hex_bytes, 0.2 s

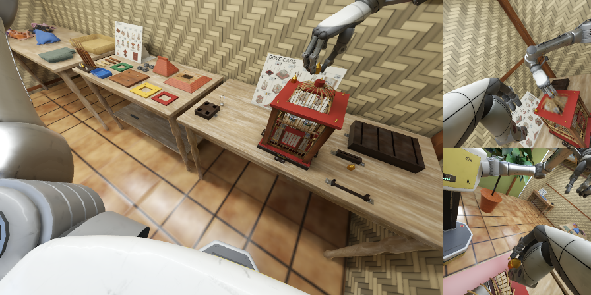R 292 191 478, 0 100 0, -100 0 -5, 17, tips 15 31 134, 26 64 135, 6 64 136, -11 47 60. L 37 4 519, 31 94 13, -87 34 -35, 42, tips 14 -22 134, 25 -80 135, 7 -80 135, -11 -80 131. Base. Camera 585, 0 77 64, 100 0 0

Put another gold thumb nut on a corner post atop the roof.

7839EC8277FD7FC53CFBC8008008008008008008008008008008008007F8805801800800800987800800800800800800800800800800800800800800800
